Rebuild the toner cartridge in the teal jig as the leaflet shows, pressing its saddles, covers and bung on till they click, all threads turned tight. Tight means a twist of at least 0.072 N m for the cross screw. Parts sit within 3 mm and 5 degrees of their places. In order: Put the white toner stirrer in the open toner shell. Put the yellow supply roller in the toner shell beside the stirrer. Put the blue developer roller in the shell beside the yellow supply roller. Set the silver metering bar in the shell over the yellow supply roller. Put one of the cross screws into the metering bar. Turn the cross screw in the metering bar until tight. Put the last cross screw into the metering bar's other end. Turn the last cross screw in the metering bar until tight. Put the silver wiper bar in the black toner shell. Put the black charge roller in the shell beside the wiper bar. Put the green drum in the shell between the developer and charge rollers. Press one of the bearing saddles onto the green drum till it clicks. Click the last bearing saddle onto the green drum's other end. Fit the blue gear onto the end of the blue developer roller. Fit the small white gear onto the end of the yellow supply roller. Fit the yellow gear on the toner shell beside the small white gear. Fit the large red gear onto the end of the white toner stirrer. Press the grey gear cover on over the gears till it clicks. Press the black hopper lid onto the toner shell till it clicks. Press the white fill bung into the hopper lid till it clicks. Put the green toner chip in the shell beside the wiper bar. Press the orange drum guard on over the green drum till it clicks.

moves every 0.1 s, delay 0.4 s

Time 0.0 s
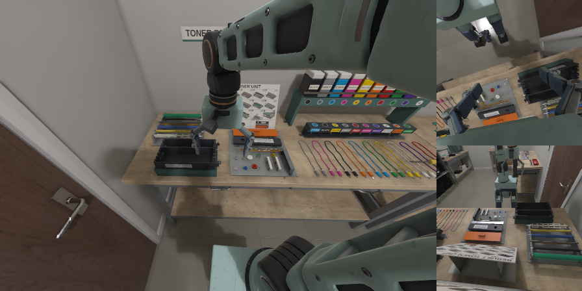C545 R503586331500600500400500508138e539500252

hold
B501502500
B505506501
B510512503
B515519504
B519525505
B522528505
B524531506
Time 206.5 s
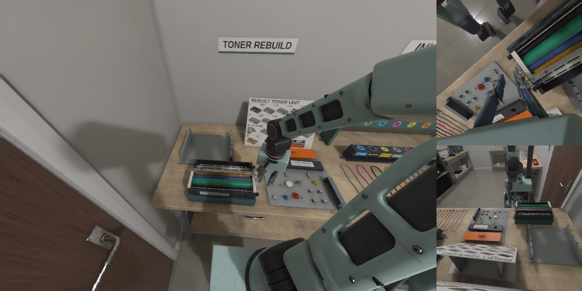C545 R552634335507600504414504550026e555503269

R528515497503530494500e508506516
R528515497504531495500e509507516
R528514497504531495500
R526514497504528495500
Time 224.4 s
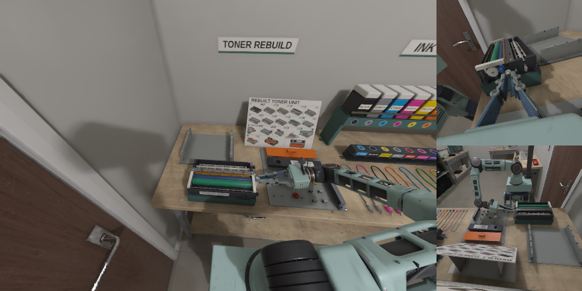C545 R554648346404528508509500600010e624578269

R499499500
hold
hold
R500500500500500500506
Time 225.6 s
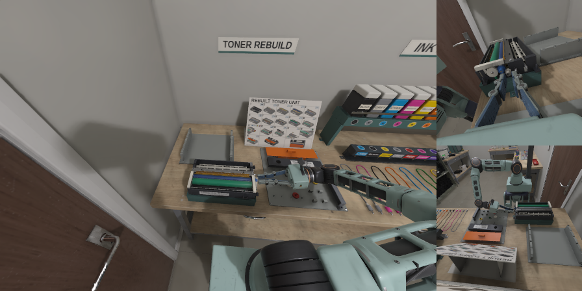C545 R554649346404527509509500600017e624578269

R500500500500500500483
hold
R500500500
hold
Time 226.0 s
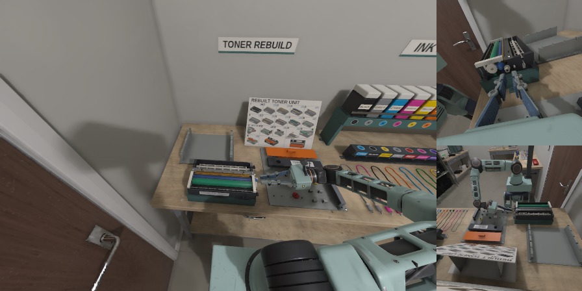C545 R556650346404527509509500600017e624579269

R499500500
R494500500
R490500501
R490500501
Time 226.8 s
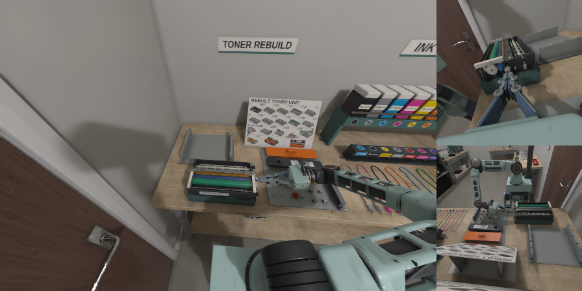C545 R554650346404527509509500600000e624578270

hold
hold
R512500499e501502496
R526500499499500497526e500497497
R538500500499500489500e497480499
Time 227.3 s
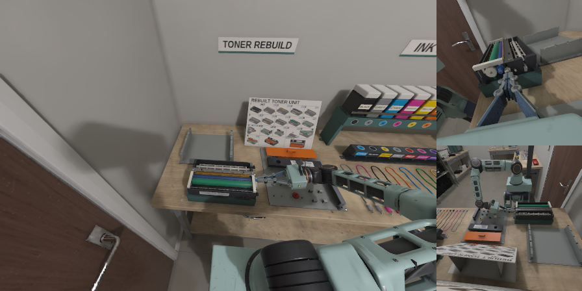C545 R552650346404527509509500600000e624578270

R543501502499499480500e492462502
R546501504498499473500e486449506
R547501505497500469500e480443509
R548501506497500466500e475443511
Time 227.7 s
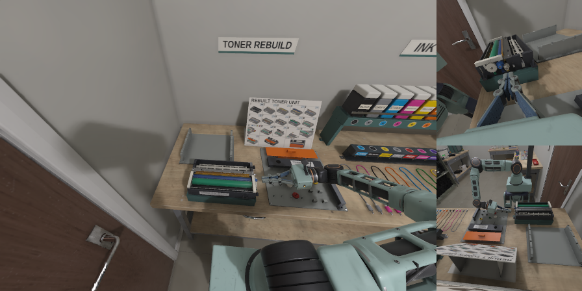C545 R559650346405531509509500600003e624578269

R549501506497500465500
R549501505497500465500
R549500505497499466500
R550500506497499465500e464462520
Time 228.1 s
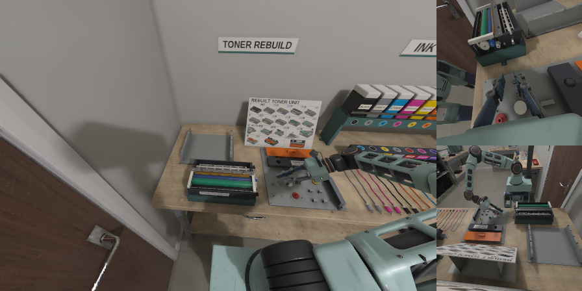C545 R580650348426566507509500600026e619558271

R549500506497500466500e464469521
R548499505497500466500e463474524
R545499505497500468500e465480526
R537499504498499474500e471487524
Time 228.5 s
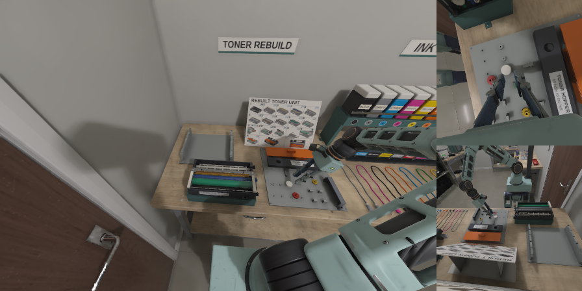C545 R601650350468595502508500600026e605537277

R526500503499499481500e479493519
R513501500499500490500e489498510
R504501500e496500504
Re499500501
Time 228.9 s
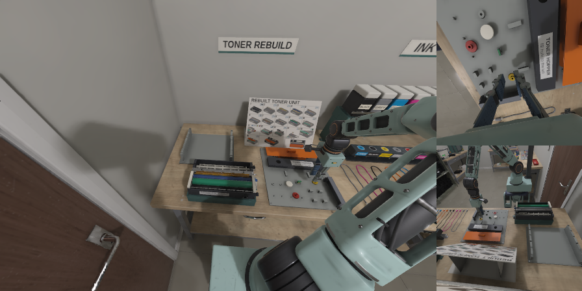C545 R621649352514599498509500600026e591526287

R499500500500500499500
hold
hold
R500511498500500500494
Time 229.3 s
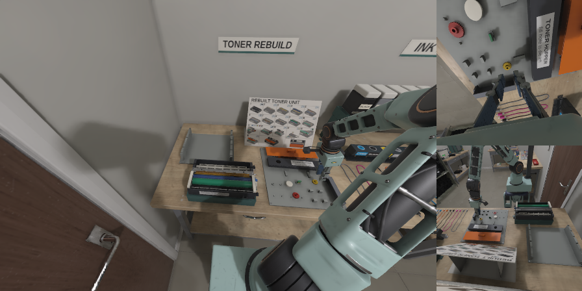C545 R626649353527596498508500600026e585524292

R500520498500500499500
R499523499
R499520500
R500511499
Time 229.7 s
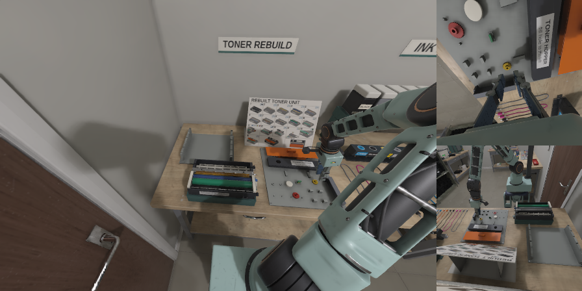C545 R626649353528596498508500600026e585524292

hold
R500500500
R500500500500500500489
hold
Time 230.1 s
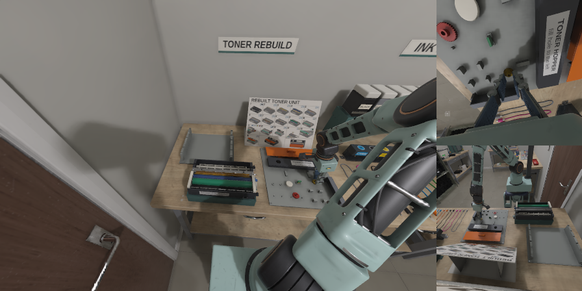C545 R626659352528596497508500600020e586527297

hold
hold
hold
R500500500500500500497
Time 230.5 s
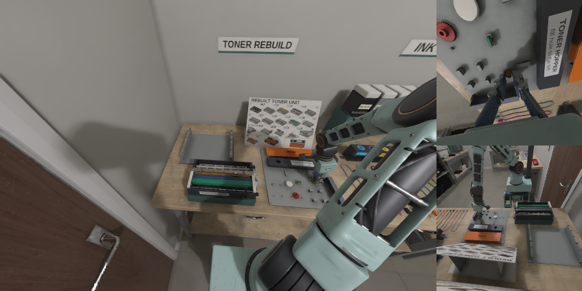C545 R626659352528596498508500600016e586528297

hold
hold
R500488500e500494492
R498477500501500501500
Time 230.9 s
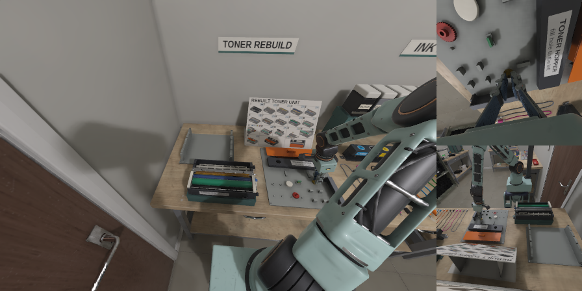C545 R626659352528596498508500600011e586528297

R492475499501500506500
R484482499501500512500
R474491499501500520500
R463497499502500527500
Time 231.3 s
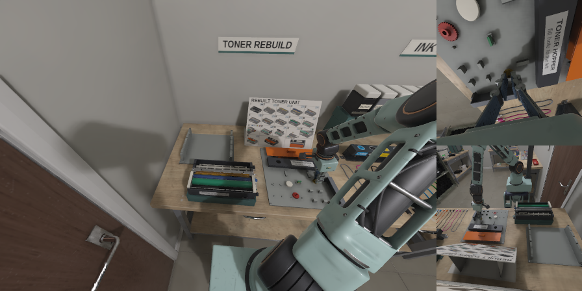C545 R626655352528596498508500600011e586527296

R456500499502500533500e538524476
R454501499502500535500e542533477
R454501499503500536500
R453500499503500536500
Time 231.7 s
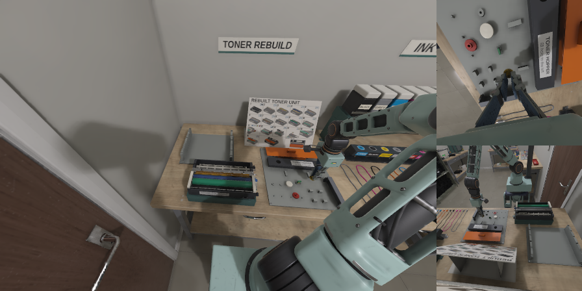C545 R617649352507600500508500600011e589524287

R453500499503500535500
R452500499503500536500e534554489
R453499498503500536500e531560490
R454499498502501535500e525561493
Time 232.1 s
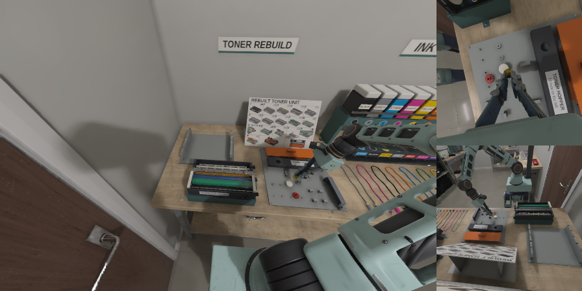C545 R598649351458591504508500600011e604536278

R454499499502500531500e518557496
R456499500502500526500e512550498
R463500500501500517500
R473500501501500507500
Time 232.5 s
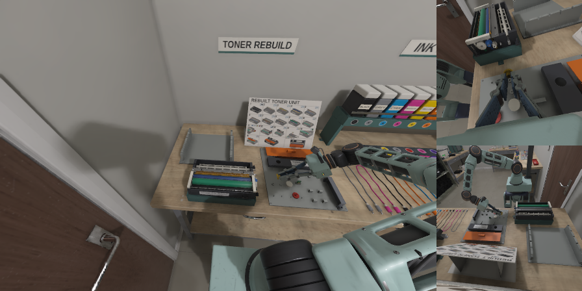C545 R577648351418557507508500600011e618558274

R484500500
hold
hold
R501500500
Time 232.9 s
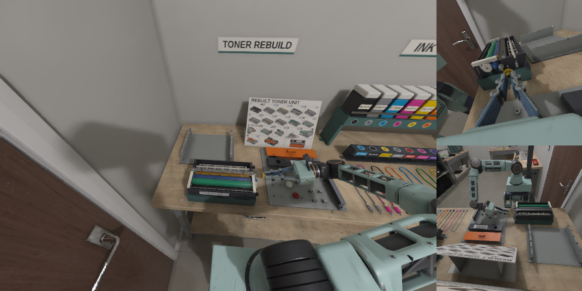C545 R560648351404528508508500600011e623578273

hold
hold
R499500500
R496500501
R494500501
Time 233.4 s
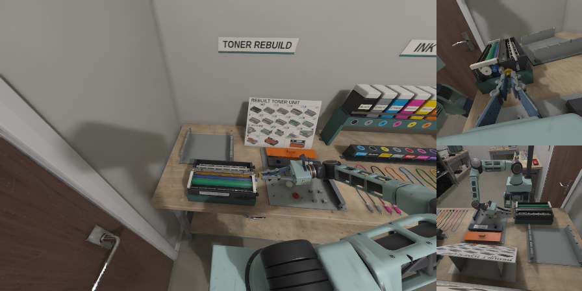C545 R558648351404528508508499600011e624579273

R494500500
R495500500
R495500501499501499500
R494500501
R500500500500500500500
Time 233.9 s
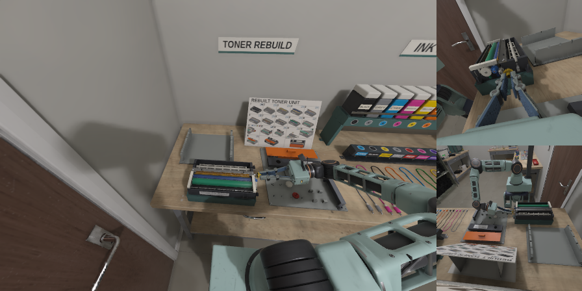C545 R556648351404528508508499600011e623578274

hold
hold
hold
hold
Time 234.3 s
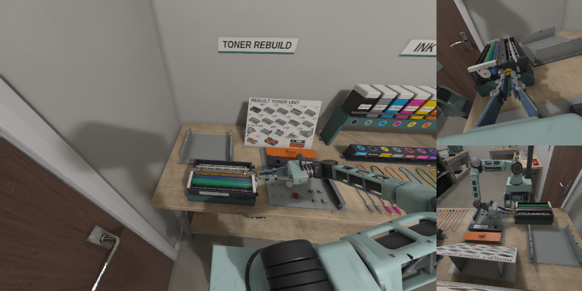C545 R554648351405529508509500600011e623577274

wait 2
R499499500
R498498500
R498498501
R500500501
hold
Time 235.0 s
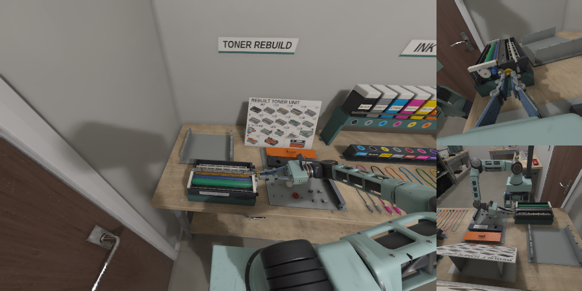C545 R555648351405529508509500600011e623577274

R500501501
hold
hold
hold
R498500501
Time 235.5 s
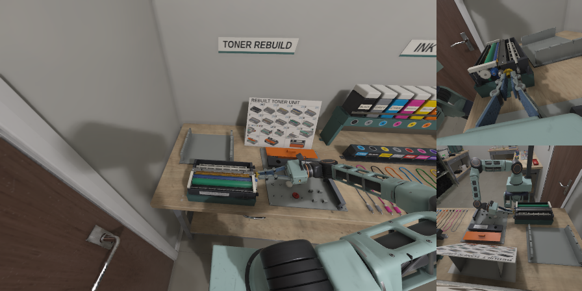C545 R554648351405529508508500600011e623577274

R496500501
R495500501
R495500501
R497500501500500501500
hold
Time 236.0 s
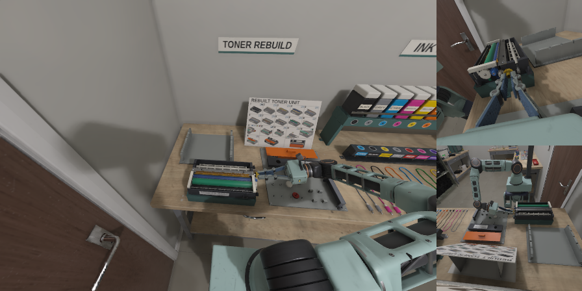C545 R553648352404528508508500600011e623577274

hold
hold
R500500500500500500506
R501501501
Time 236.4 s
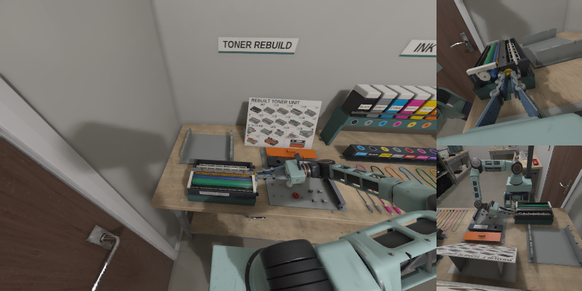C545 R552648352404528508508500600011e623577275

R505502500
R508503498
R511504498
R510504498
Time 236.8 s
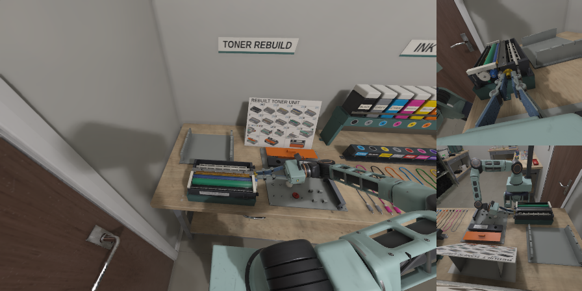C545 R552648352404528508508500600017e623578275

R506503499
R502501500
hold
hold
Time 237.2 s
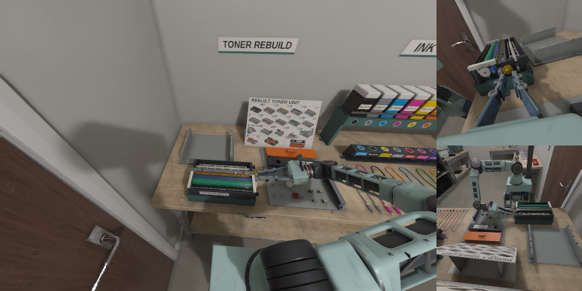C545 R556649351404528508508500600017e623578275

R500500500500500500483
hold
hold
hold
R499499500
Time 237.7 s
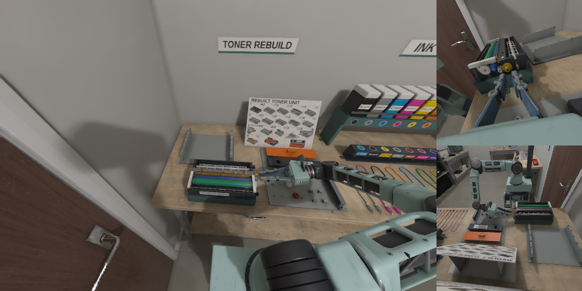C545 R557650351404528508508500600017e623579275

R494499500
R490500501
R490500501
R492500501
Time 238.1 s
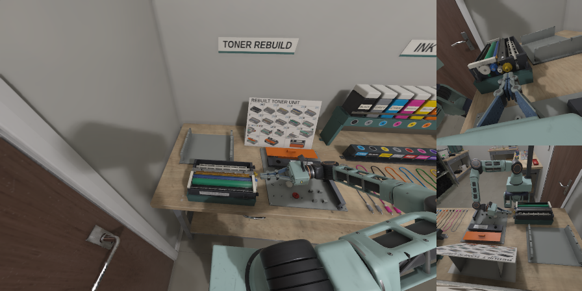C545 R557650351404528508508500600000e623579275

hold
hold
hold
R512500499500500498500e501499495
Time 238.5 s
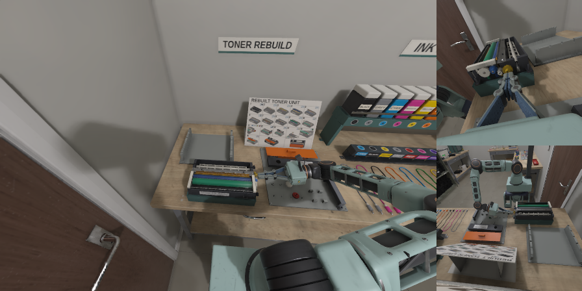C545 R553650351404528508508500600000e623579275

R524500497500500496526
R530501494500500489500
R528501492499500480500
R526501489498500473500
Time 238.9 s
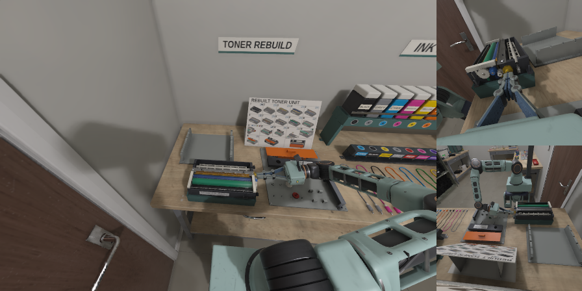C545 R552650352404528508508500600000e623578276

R526501488497500468500e476432496
R525501488497500467500e468432499
R525501488497500466500e459433503
R525501487497500466500e452437507
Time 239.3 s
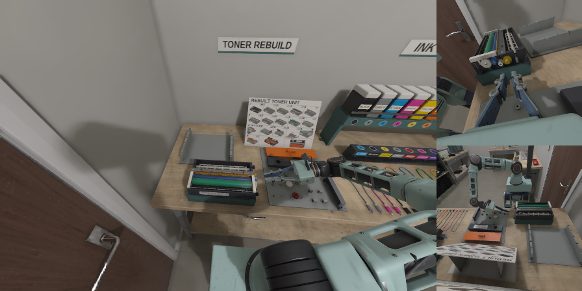C545 R563650349410543508508499600021e622568273

R525500487497500466500e446443511
R526500487497500466500e442450516
R526500488497500466500e439459519
R526499488497499466500e439468522
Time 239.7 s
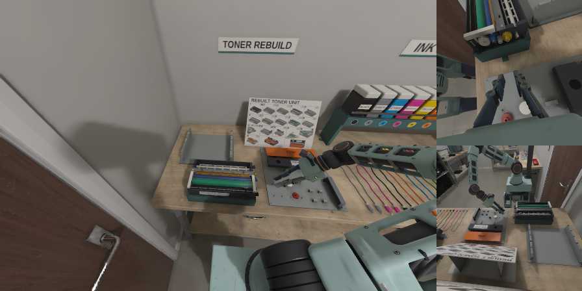C545 R575651344441581506509500600026e608539272

R523499488497500469500
R519498491497500475500
R514499494498500482500
R508500497499500490500
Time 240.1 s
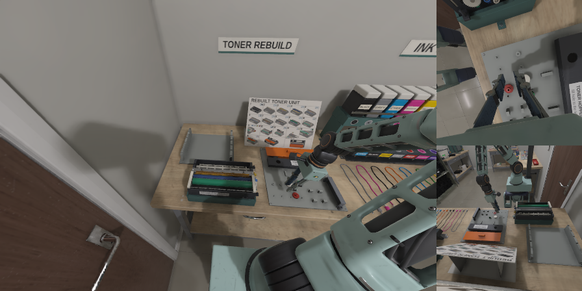C545 R586651338488599502509499600026e584517278

R502500499499500496500
hold
hold
R500509499500500500494
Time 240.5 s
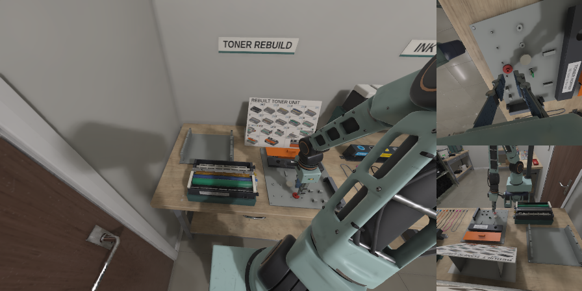C545 R594650334524597498508499600026e566511286

R500518499
R500520500500500499500
R500517500
R500510500
